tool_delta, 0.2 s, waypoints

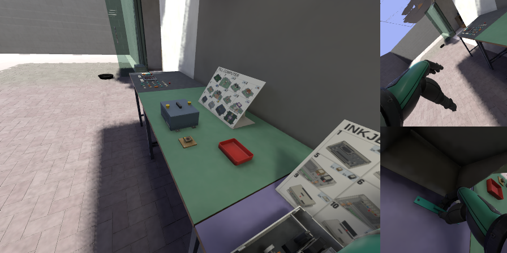R 599 420 267, 17 98 4, -94 18 -29, 3, tips 15 38 124, 24 55 125, 6 57 125, -10 40 60, -21 39 55. L -520 66 205, -12 94 32, 32 34 -89, 96, tips 15 12 123, 21 -106 124, 4 -106 125, -13 -107 122, -28 -104 102. Base. Camera 440, 3 55 83, 100 -6 0

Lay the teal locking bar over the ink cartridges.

R500496480500500500497t502517494i498493497m501495497r500501497l500500498 L500500500 B500500500
